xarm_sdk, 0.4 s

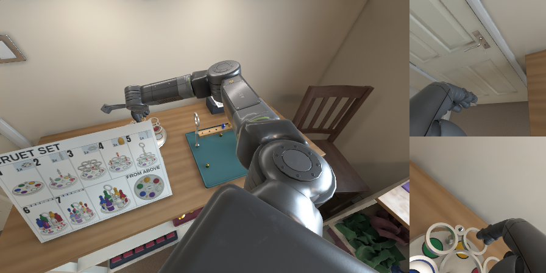R 605 -335 106, 2 0 -100, 88 -47 1, 96, tips 15 -10 124, 24 104 125, 7 105 126, -10 40 65, -22 40 59. L 566 210 458, 0 0 -100, -100 0 0, 96, tips 15 12 123, 21 -106 124, 4 -106 125, -13 -107 122, -28 -104 102. Base. Head -54 46. Camera 53 -66 605, 39 -56 -73, -81 -59 2
right.set_servo_cartesian([604.8, -335.1, 106.2, 179.2, -0.7, 62.1])
right.set_gripper_position(850)
right.move_thumb(14.8, -10.1, 123.7)
right.move_index(23.7, 104.2, 124.8)
right.move_middle(6.7, 104.6, 125.6)
right.move_ring(-9.8, 40.4, 65.3)
right.move_little(-21.6, 39.6, 58.7)
left.set_servo_cartesian([566.2, 210.2, 458.5, 179.8, 0.0, -90.0])
left.set_gripper_position(850)
left.move_thumb(15.1, 12.0, 123.1)
left.move_index(21.1, -105.6, 124.2)
left.move_middle(4.0, -106.2, 125.3)
left.move_ring(-12.5, -106.9, 121.5)
left.move_little(-28.1, -104.4, 102.2)
base.move(0.0, 0.0, 0.0)
head.move(-54.0, 46.2)

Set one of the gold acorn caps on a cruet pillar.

right.set_servo_cartesian([597.0, -348.0, 110.0, 179.1, -0.3, 62.6])
right.set_gripper_position(758)
right.move_thumb(14.8, -0.1, 124.7)
right.move_index(23.7, 95.7, 125.8)
right.move_middle(6.6, 97.1, 125.6)
right.move_ring(-9.8, 40.3, 65.3)
right.move_little(-21.4, 38.6, 59.8)
left.set_servo_cartesian([567.0, 210.5, 458.0, 179.8, 0.0, -90.0])
base.move(0.0, 0.1, 0.0)
